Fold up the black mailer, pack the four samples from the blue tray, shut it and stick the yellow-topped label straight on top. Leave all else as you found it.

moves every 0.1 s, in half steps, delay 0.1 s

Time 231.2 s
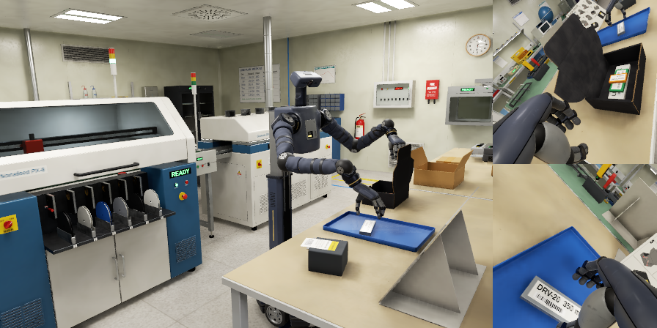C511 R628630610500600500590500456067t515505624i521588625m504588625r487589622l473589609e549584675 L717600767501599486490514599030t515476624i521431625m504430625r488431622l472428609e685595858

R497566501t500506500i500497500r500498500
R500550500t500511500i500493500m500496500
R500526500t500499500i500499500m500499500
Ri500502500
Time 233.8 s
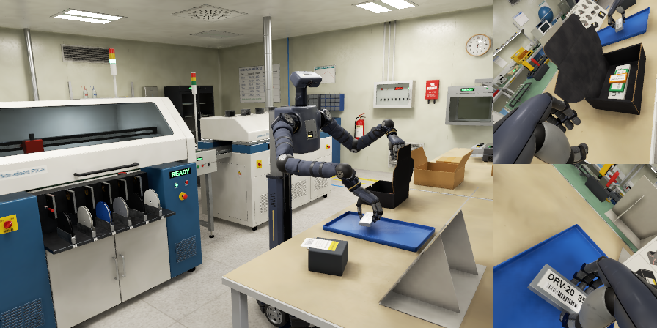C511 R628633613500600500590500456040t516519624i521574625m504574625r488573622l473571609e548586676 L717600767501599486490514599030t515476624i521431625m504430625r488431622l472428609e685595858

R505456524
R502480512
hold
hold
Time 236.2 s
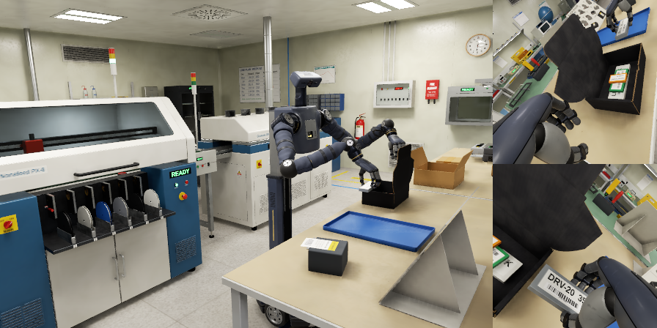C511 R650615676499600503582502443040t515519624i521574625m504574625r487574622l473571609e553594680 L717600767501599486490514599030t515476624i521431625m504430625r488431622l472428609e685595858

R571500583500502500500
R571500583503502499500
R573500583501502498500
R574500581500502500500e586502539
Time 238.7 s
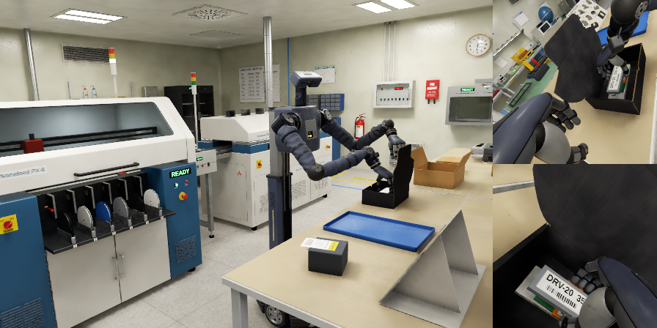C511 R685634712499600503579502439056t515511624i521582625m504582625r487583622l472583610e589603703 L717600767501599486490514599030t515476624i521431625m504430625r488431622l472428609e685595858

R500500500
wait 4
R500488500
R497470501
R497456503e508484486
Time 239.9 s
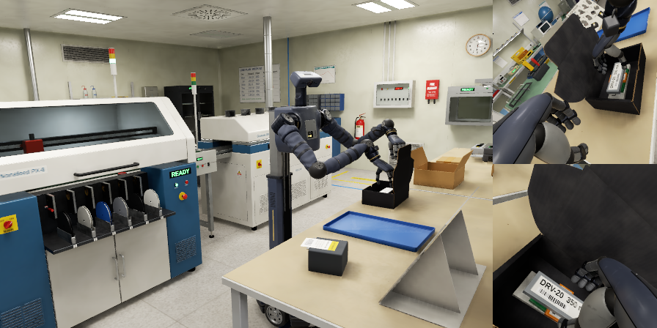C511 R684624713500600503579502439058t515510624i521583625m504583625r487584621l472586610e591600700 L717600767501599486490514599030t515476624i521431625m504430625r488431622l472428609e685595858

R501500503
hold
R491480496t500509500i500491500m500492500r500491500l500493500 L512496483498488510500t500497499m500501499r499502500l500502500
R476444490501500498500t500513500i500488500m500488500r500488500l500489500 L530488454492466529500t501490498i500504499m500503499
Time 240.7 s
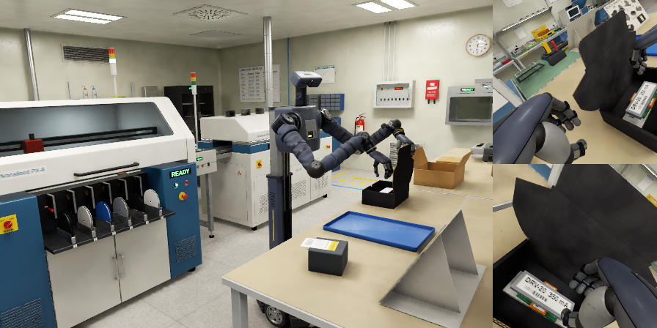C511 R676611706503600507579502439032t515523624i521570625m504570625r487571621l472573609e585598694 L724597754479595477456512589021t516469623i521433625m504432625r488432622l472430609e688596844

R422474408519502486500t500502500i500498500e396494458 L533488432490452539500m500499500
R426474408517502486500t500509498i500496499m500497499 L517498434491460531500
R445472405520502484500t500502500i500499500m500499500 L502502449494474519500
R476466403523502482500t500499500i500501500 L499502478497488507500
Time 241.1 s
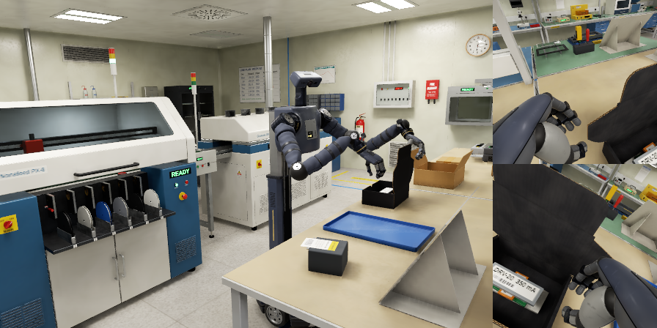C511 R659605686514597520579501438024t515527624i521566625m504567625r487568621l472570609e563598685 L731594738463584460426500567026t515473624i521432625m504433625r488432622l472430609e689595829

R511462407526502480500 L502500496499496502500
R541462413526504480500 L502502501
R556470435523504482500
R558482461518502484500
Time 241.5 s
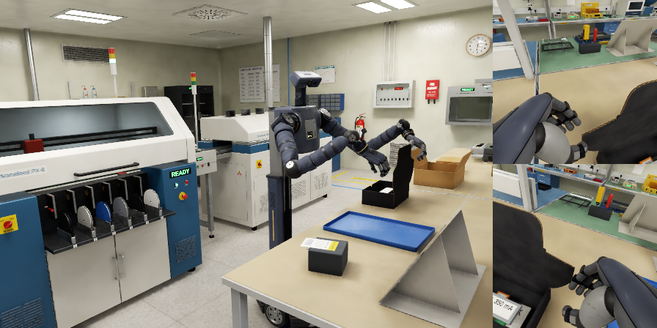C511 R660596666528588538578502437025t515527624i521567625m504567625r487568621l472570609e560594681 L730594735462582457423498563026t515473624i521432625m504432625r488432622l472430609e689596827

R542492483511502489500
R519498495
hold
hold
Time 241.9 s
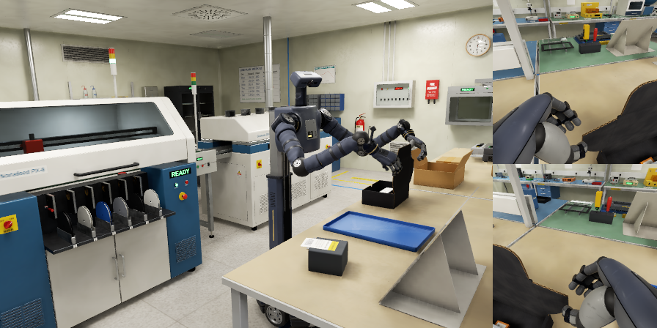C511 R670594660535582545577502437026t515527624i521567625m504567625r487568621l472570609e568592682 L730594735462582457423498563026t515473624i521432625m504432625r488432622l472430609e689596827

hold
hold
R501500503 L501500503
R499500502
L501500503
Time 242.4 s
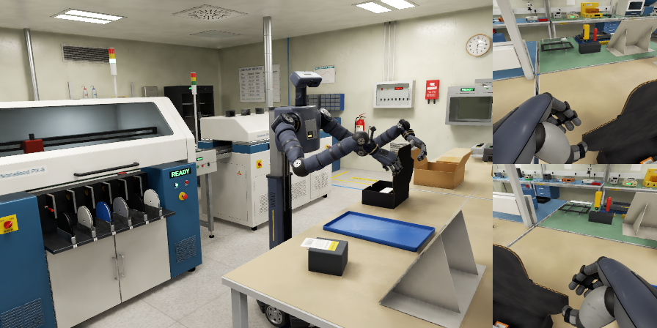C511 R670594661535582545577502436026t515527624i521567625m504567625r487568621l472570609e568592682 L731594735462582457423498563026t515473624i521432625m504432625r488432622l472430609e689596827

hold
hold
hold
R510512513t500504500i500496500m500495500r500496500l500495500 L488510486t500495500i500505500m500505500r500505500l500505500
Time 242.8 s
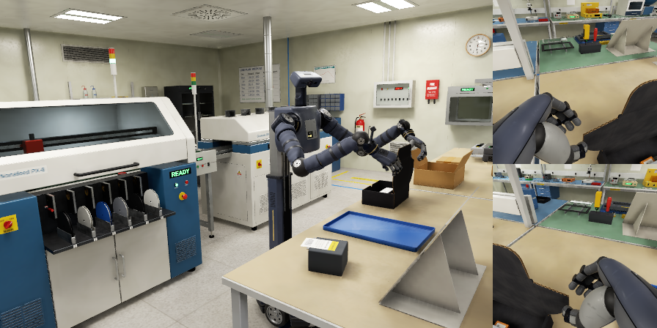C511 R670594661535582545577502436026t515527624i521567625m504567625r487568621l472570609e568593682 L731594735462582457423498563026t515473624i521432625m504432625r488432622l472430609e689596827

R520524526 L479522474
R524528530i500496500m500495500r500495500l500494500 L474528469t500495500i500506500m500505500r500505500l500506500
R523524527t500503500i500496500m500495500r500496500l500494500 L477526473t500496500i500505500m500505500r500505500l500506500
R514516519i500496500m500495500r500496500l500494500 L486516483t500496500i500506500m500505500r500505500l500506500
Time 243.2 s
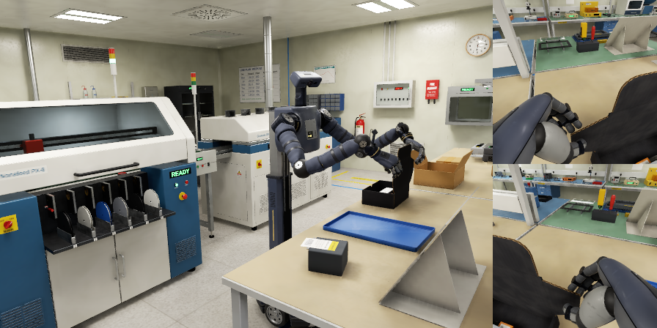C511 R674599666535582545577502436017t515530624i521563625m504561625r487563621l472564609e570595684 L726599730462582457423498563015t515468624i521438626m504438625r488438622l472436609e687598825

Rt500503500i500496500m500495500r500495500l500494500 Lt500496500i500506500m500505500r500505500l500506500
Rt500503500i500496500m500494499r500495500l501494500 Lt500496500i500506500m500505500r500505500l500506500
R499498502500504500500t499503500i500496500m500494499r500495500l501494500 L497498501500496500500t500496500i500506500m500505500r500505500l500506500
R494500508500526500500t499503500i500495500m500499500r500495500 L491500505500474500500t500496500i500505500m500505500r500505500
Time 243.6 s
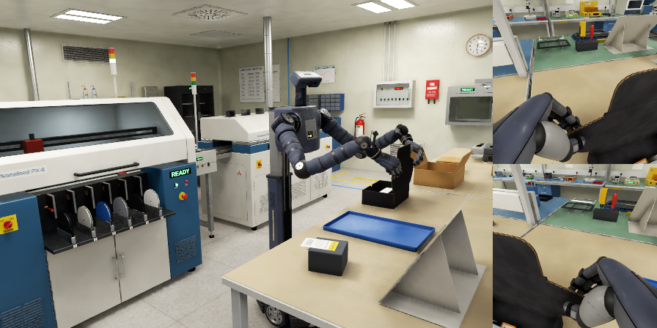C511 R675600667536582545577502436008t516534624i521558625m504555625r487557621l472556610e570596685 L725600728463582457422498563004t515463624i521446626m504445625r488444622l472444610e686599824

R488500517499552502500t500504500i500495500m500501500r500495500 L483500510503448499500t500498500i500503499m500502500r500505500l500503500e468534504
R485500526499566502500t500504500i500495500r501500500 L472500510503434499500t502486495i499508496m500502498r500502499l500504500
R484498532499570502500t501505499i500497499m500498499r501498499l500498500 L465500507500430500500t504472488i499513494m500505497r501505498
R488498534499570502500t503518493i499492496m501494498r501496498 L462500503500430500500t506464480i499517491m501508495r501508496
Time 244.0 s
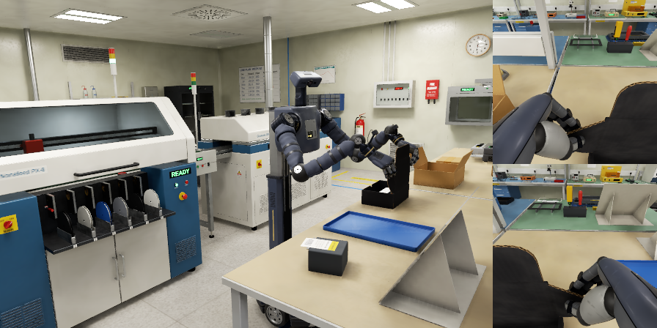C511 R673600671549583528546502411002t514537624i521552626m504555625r487556623l473553609e568601689 L722600730482583447404498528000t514462625i521450625m504447625r487445623l472449610e680605824

R493500536500566500500t505529486i499486493m501491496r501494497 L462500501500434500500t506466482m501509495
R498500540500558500500t506532483i499485492m501490495r501492497 L460498496500442500500i498519491m501510495l500501500e471510451
R502498542499552502500i497483492m501489495r501494497l500499500 L460500492502448501500i499521491e489496454
R509498541499544502500i498482491l500498500 L462500486502456501500i499522490r501505498e492492453
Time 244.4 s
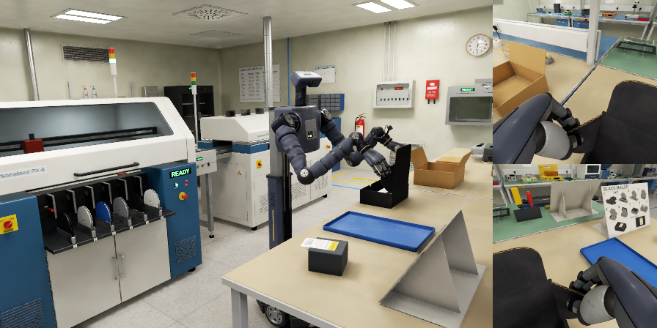C511 R671600677556583502501501400000t514541623i519552625m504553625r488554621l473551609e576607698 L715600730509583444402498482000t515460624i521447626m505448624r487449621l472451610e671610816

R513502540500534500500t506529485i501480490r500497499 L466502483502466501500i497523489r501503499
R515504537500524500500r500499500 L467504480502476501500
R513506536498514499500i499478489r500499500 L467508481499486497500i498524488m500506497r500501500
R494518539491506490500 L461518499489494489500t501467483i497523489m500505498
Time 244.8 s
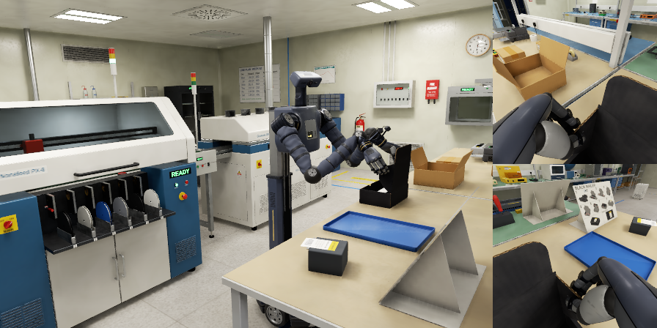C511 R672600683555582486476500403000t517541623i520555626m505552625r488551620l473549609e586608706 L709600728524583449409500457000t518460624i522445627m505450624r488452620l472451610e668609807

R475530544483500478500t501529485i499479490m499492496 L453532519483502480500
R468542545482496475500 L450544526482504477500
R469552541483494478500e416536514 L456550522481506479500t499470484i497526488r500501500e467536582
R473560532484494480500t500528486i499475488r500499500e417528510 L461556514482506481500e463532578
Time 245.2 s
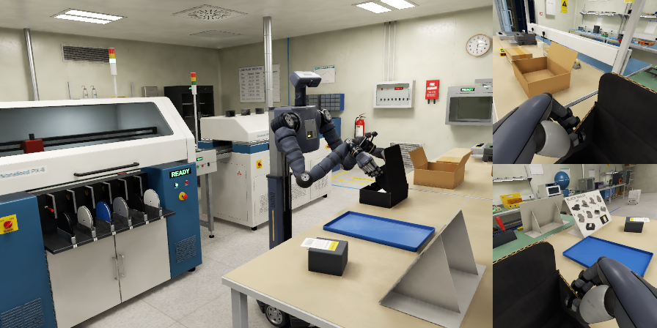C511 R666604690567570474472491404000t517542623i519557626m504551625r488550620l473549609e576615710 L701605734539570440412509454000t519458624i522443627m505449625r488453620l472451610e662616816

R477566527484496482500e422524515 L467560512484506482500e456528573
R481572520484496480500t499527486i499477490e426518516 L473566512484506480500e462520573
R486570513486496483500e433512510 L481562514484506480500e476510568
R491546507493496491500i497475488r500499500 L491540511491504490500t498471484i498528487r500501500
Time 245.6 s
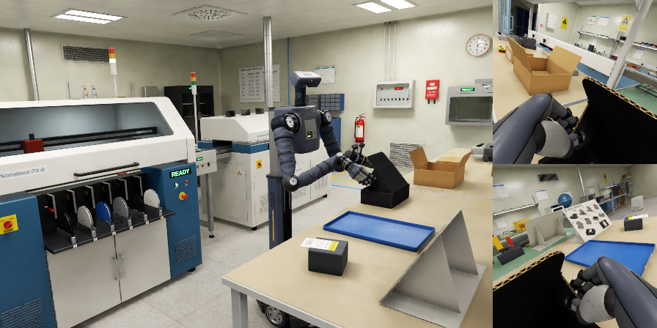C511 R660615694578553466470483406000t518541623i522556626m504551625r488549620l473549609e559620713 L696616738548554431413517453000t519458624i521443627m505449625r488454620l472451610e654622833

R496524498 L498514504498504499500t498471484i497530485
R501512494
Rt497528485r500499500 L500502496
hold
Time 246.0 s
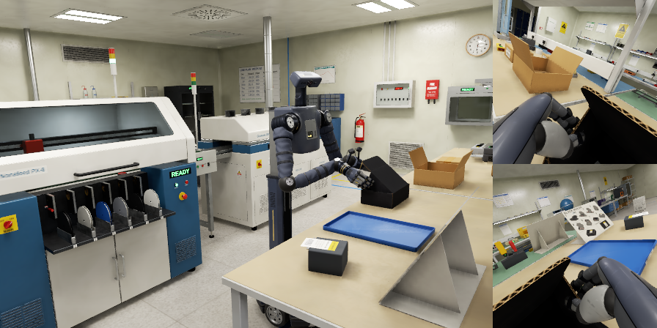C511 R659617695580549465470481406000t518541623i521555626m504551624r488548620l473549609e554620713 L696619740549550429414518453000t518459624i522444627m505449625r488455620l472451610e652623838

hold
R498510504t497521490i499481492m501495497
R497508507t499507497i500493498m500498499
R496506509t500499500i499500500m500501500r500501500l500501500 Lt498470484i496528487r500501500
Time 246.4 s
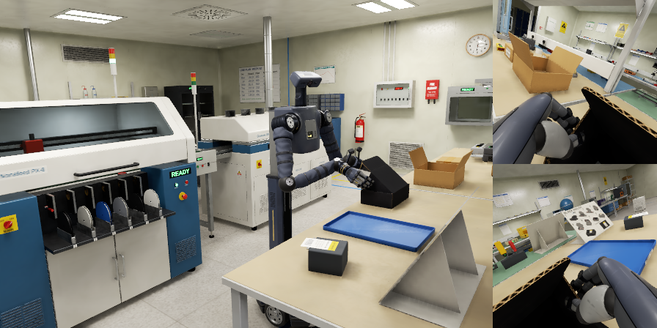C511 R658617695579549465470481406000t518541623i522556626m504551625r488548620l473549609e554620713 L696619740549551429414518453000t518459624i522445627m505449625r488455620l472451610e652623839

R493502512t500498500i499501500m500502500r500503500l500503500
R483492519t499497500i499502499m500503500r500504500l500504500
R474480526t499496500i500502499m500504500r500505500l500505500
R470472529499498502500t498488501i500509498m500513500r500516501l500515500 L498504499502502501500t497470484i496528486r501502499
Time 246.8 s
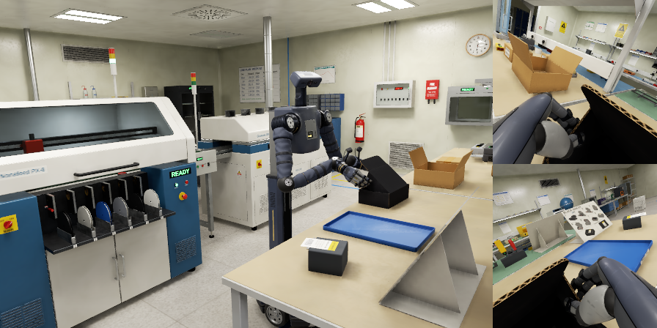C511 R655616698579551466471482406005t518538623i521561626m503554625r488551620l473553609e552621714 L696618739549550429413518453000t518459624i522445627m505449625r488456620l472451610e652623838

R475468524498494506500t498490501i500509499m500514500e488496493
R494454493488474519500t498493501i500506499m500509500l500509500e487472444 L500506500
R515440459480452533500t499497500i500501500r499504501l500506500e483444397
R524436443475442539500t499498500i500498500r499502501e483420377
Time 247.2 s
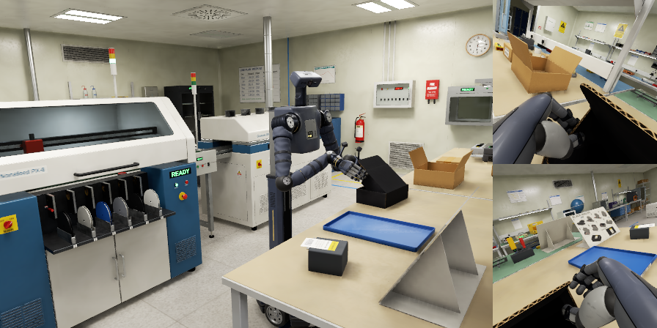C511 R652607700578556473486474404026t516528624i521570625m503568625r488566621l473566609e549619710 L696618739549550428413518454000t517459624i522446627m505449625r488456620l472451610e652622839

R527436446474438541500t499499500m501500500e486404379
R533440458472438540500r500501500e495398394
R538446473472440540500t499508499 Lt496469483i497526486m500503498r499500500
R551468498474440541500t501508498
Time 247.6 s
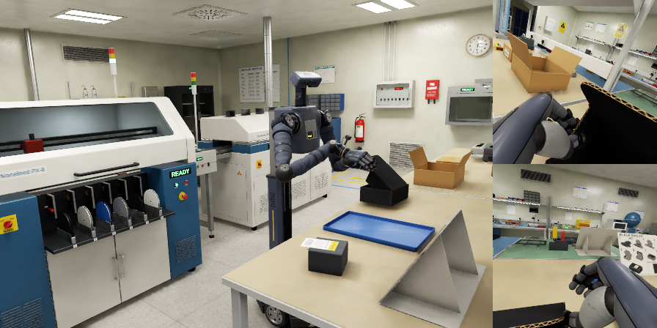C511 R658595690565576493539459417031t514522625i521568625m504568625r487568622l473570610e547600685 L695618739549550429413518454000t518460624i522445627m505451624r489457619l472451610e652623838

R565490526474440541500t502506499
R574504547474440541500t501501500
R578512557474440541500 Lt497469484i498527487r501502500
R572522561475444537500t500498500
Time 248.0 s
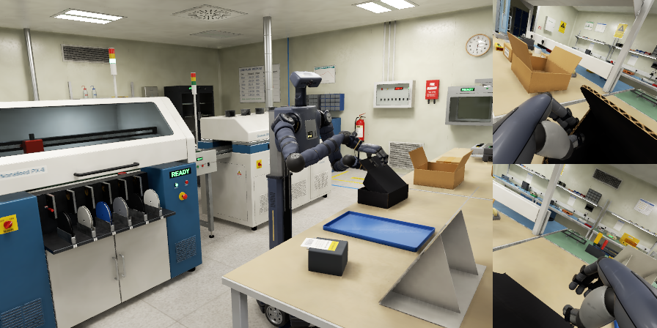C511 R671594697539592500581465453025t515528624i521568625m504568625r487568622l473570610e560585675 L695618739549550429413518454000t516460624i521446626m505450624r488456620l472451610e652623838

R560528563480450533500t500499500e589464505
R536532552487470521500e559482510
R514532539495488507500
R501522522
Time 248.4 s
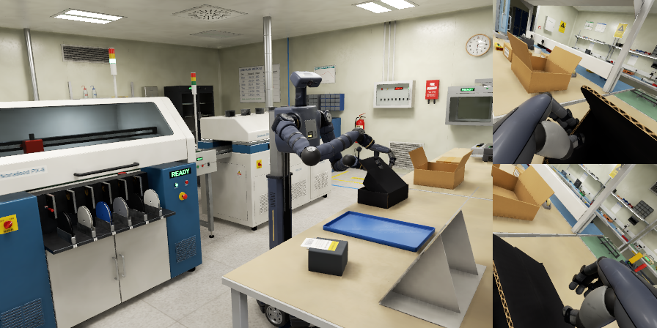C511 R681601709520598496596479484026t515527624i521568625m504568625r487568622l473570610e578578676 L695618739549550428413518454000t516460624i521446626m505450624r488457620l472451610e652623838

hold
R502502501 Lt496469483m500503499r501502498
hold
R500500500
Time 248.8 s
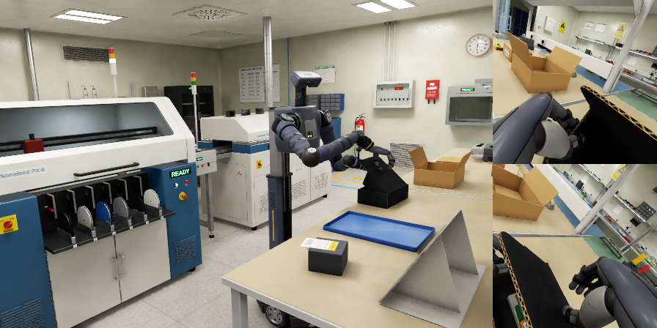C511 R681603711521598497597479484026t515527624i521568625m504568625r487568622l473570610e579580677 L695618739549550429413518454000t516460624i521446626m505450624r488457620l472451610e652623839

hold
L504506500t497484493i499514494m500501499r500501499
L507504503t500501500i500501500m500501500r500501500
L507502505t500501500i500498500m500498500r500498500l500498500
L504500506t499502500i500497500m500497500r500497500l500497500
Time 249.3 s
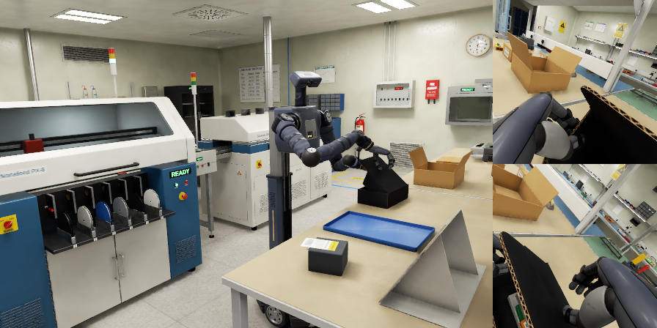C511 R681602711521598497596479484026t515527624i521568625m504568625r487568622l473570610e579580677 L696618739548550429413518454000t517462624i521446627m504450624r488456620l472451610e652622839

L493490510t499502499i500496499m500495500r500495500l500496500
L478480521t498506499i500488499m500491500r500492500l500488500
R496510505 L469472528t498512500i500484500m500487501r500483502l499484500
R488530512 L468470530t499509500i500490499m500489501r500486501l500488500e493500517
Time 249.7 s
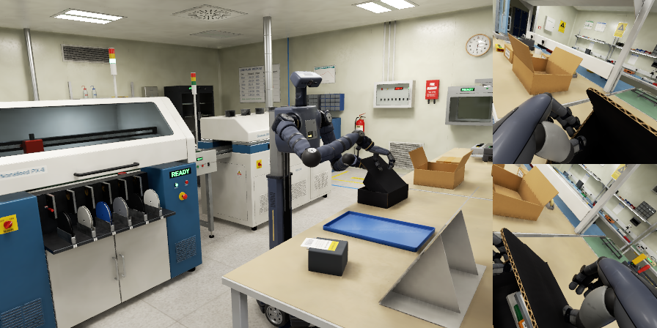C511 R681603711521598497597479484026t515527624i521568625m504568625r487568622l473570610e579580677 L694616742548551429413518454008t517466624i521442626m504444624r488451619l472445610e652623841

R485546515500498504500t501498501 L466464540507504490500t499504500r499490501l500492500e503496529
R487552514501496507500t501497501 L464452559517510475500i500501499r499493501e515486556
R493552510502494512500t501496501 L462446569525514461500e523476568
R496552509500490515500 L457446564530516454500e525472569
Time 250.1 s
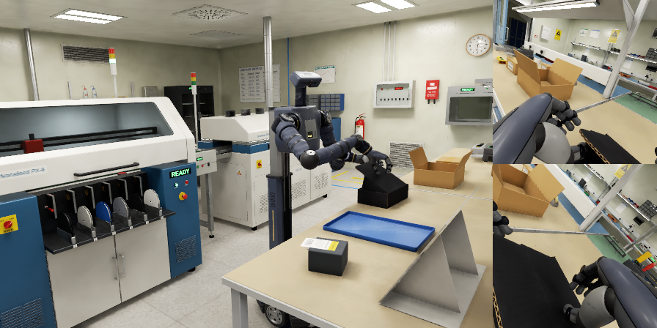C511 R679610713518598497597481486024t515529624i521568625m504568625r487568622l473570610e577583678 L686608752550551430414529459027t515474624i521432625m504433625r488435621l472431610e652621848

R502532501501492513500t501495501 L452456536532518451500t502498500r500499500e522478546
R514488487t500495501 L445480496535518448500e515488515
R536460467502498501500 L439494465537520444500e509498489
R556460450 L436498451537520444500e508504475
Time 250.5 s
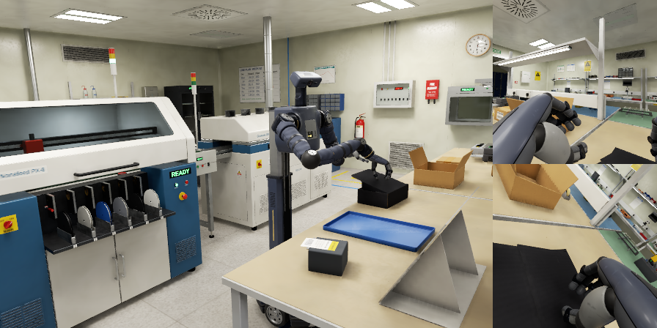C511 R679615713510599499599490490028t516525625i521568625m504568625r487568622l473570610e579582679 L676599760560547436427566481026t515474624i521433625m504433625r487432622l472431610e656617858

R569486440506498502500t499500500 L436496440535518448500e505510458
R575522436515494506500t499502499 L433490428530516456500e495516439
R570546437519492510500 L435486422524514464500e489518430
R563550440519492510500 L441484425518512473500e487516429
